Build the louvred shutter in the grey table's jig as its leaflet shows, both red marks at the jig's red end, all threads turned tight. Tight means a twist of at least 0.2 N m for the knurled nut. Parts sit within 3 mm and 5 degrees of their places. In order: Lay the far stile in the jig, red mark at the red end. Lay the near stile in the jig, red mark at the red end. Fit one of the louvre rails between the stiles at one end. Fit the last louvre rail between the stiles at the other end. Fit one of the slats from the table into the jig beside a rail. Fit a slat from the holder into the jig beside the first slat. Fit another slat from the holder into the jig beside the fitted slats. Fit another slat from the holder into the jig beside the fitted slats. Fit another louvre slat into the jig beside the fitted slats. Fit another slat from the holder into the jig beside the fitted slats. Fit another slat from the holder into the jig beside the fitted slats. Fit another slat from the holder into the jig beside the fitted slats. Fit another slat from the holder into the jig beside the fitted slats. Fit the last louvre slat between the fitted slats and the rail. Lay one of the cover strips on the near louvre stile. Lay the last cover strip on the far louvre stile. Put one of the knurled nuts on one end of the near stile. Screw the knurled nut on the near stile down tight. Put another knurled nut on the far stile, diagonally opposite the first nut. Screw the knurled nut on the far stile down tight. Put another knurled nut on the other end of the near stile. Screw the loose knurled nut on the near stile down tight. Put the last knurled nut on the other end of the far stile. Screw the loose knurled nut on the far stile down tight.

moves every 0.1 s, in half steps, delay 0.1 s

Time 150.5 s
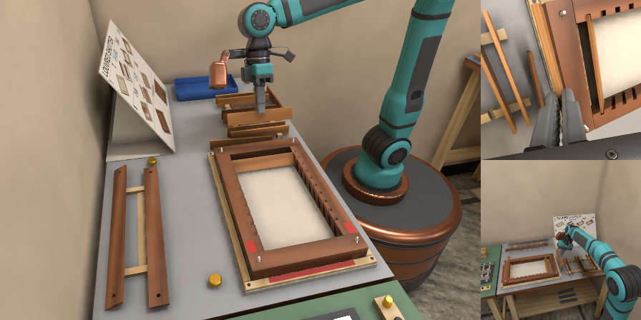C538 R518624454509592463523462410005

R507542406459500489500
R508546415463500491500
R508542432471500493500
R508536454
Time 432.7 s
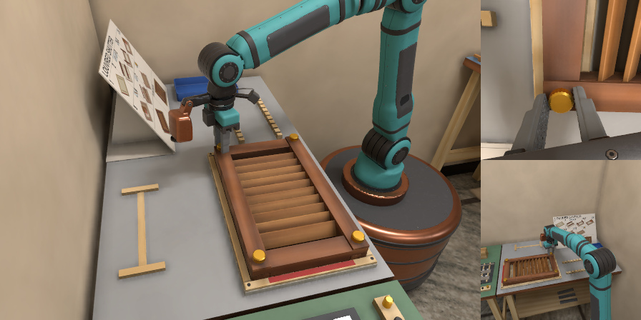C538 R492640437500600500556501417025

hold
R501496502498510501500
R501498502498550501500
R501498502498594501500
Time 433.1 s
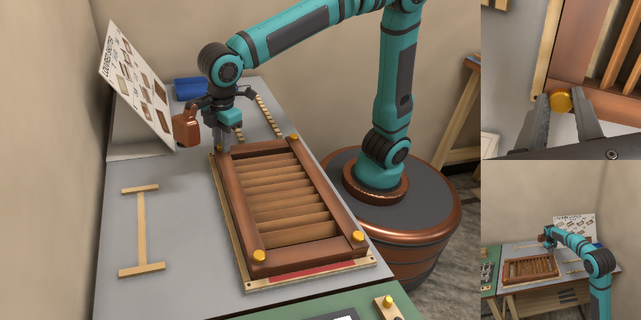C538 R492640437500600500566500425025

R501498502500620500500
R501498502500628500500
R501498502500628500500
R501498502500628500500
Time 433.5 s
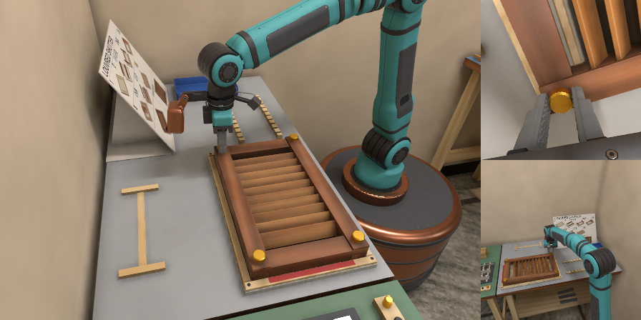C538 R492641437500600500503500400025

R501498502500628500500
R501498502500628500500
R501498502500628500500
R502498503500628500500
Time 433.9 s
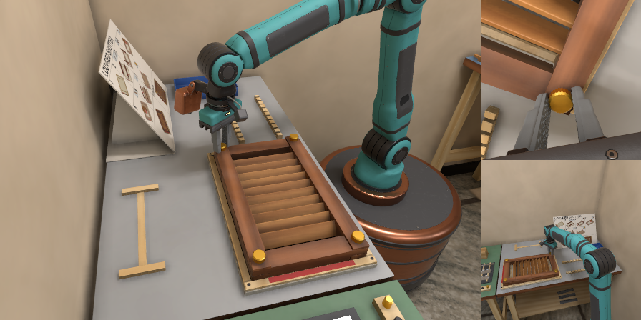C538 R492641437500600500428500431025

R502498503500630500500
R502498503500620500500
R501498502500580500500
hold
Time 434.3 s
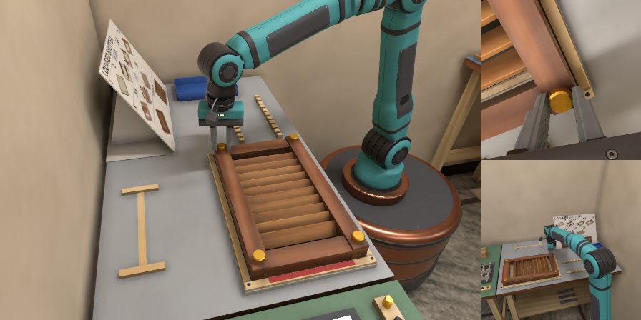C538 R492641437500600500400500505025

hold
hold
R501498502500508500500
R501498502500538500500
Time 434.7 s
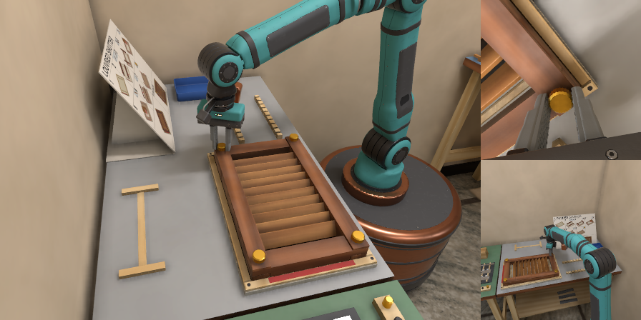C538 R492641437500600500402500520025

R501498502500572500500
R501496502500592500500
R502496503500594500500
R502496503500566500500
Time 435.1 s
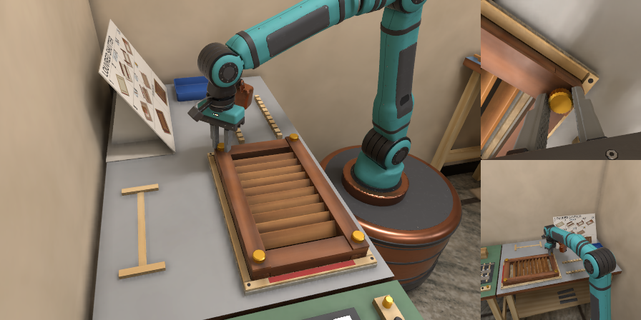C538 R492641437500600500416500554025

hold
hold
hold
R501496502500502500510
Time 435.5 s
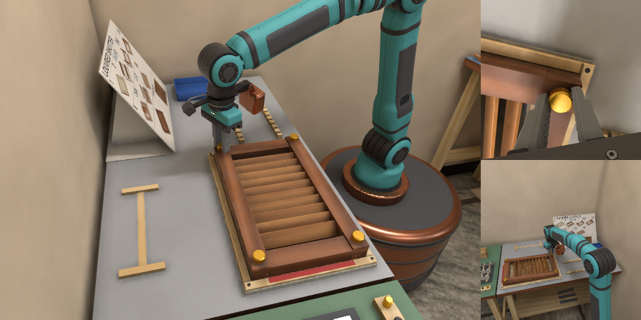C538 R492641437500600500434500575025

R501496502500502500509
R501498502
hold
R501496502
R501482502
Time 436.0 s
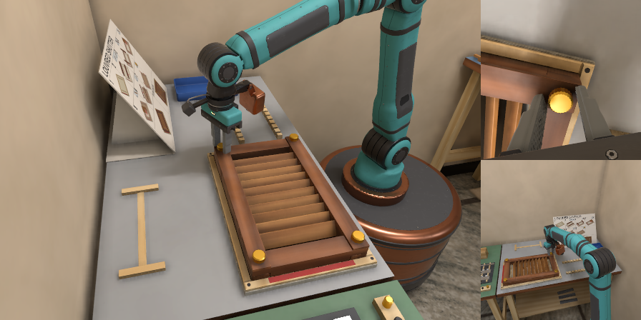C538 R492641437500600501435500576034

R501466502
R504442502
R509424499498500501512
R520406494
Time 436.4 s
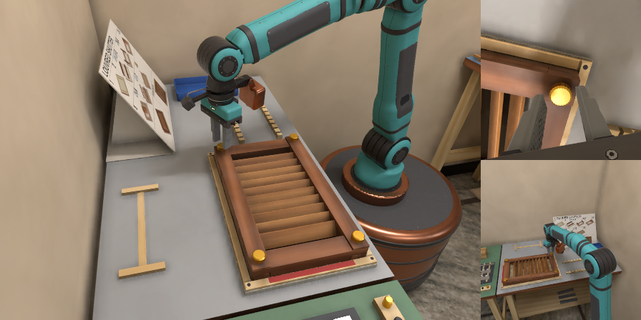C538 R492635437500600501435500576034

R531398489500500500512
R537402487
R537416487500500500512
R531436489
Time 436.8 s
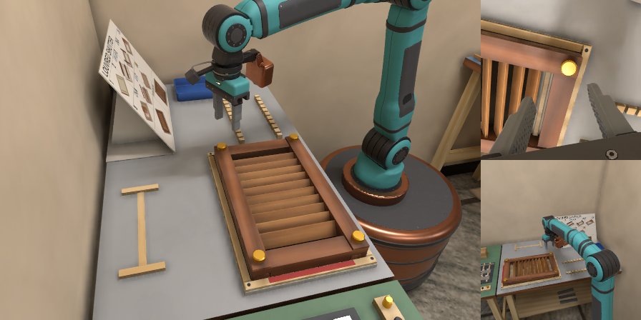C538 R497618435500600500435500576058

R522452493
R512472497
hold
hold
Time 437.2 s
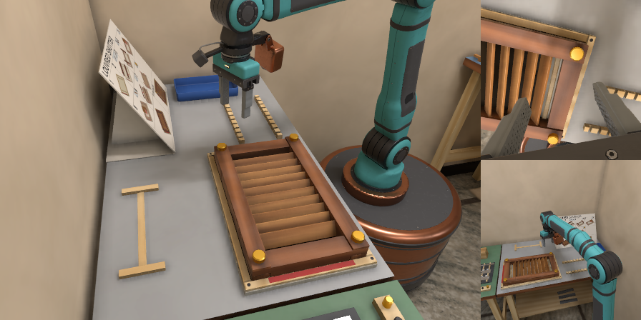C538 R501608433500600500435500576070

hold
hold
hold
hold
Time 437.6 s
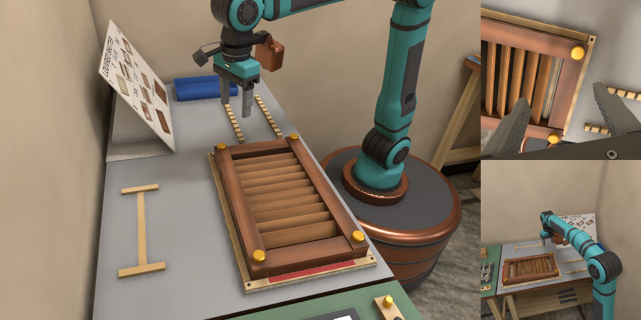C538 R501608433500600500435500576070

hold
hold
hold
hold
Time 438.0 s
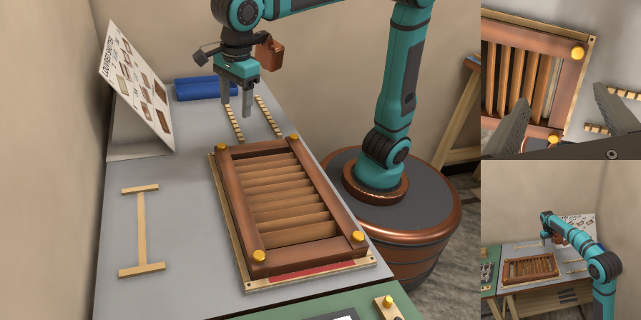C538 R501608433500600500435500576070

done
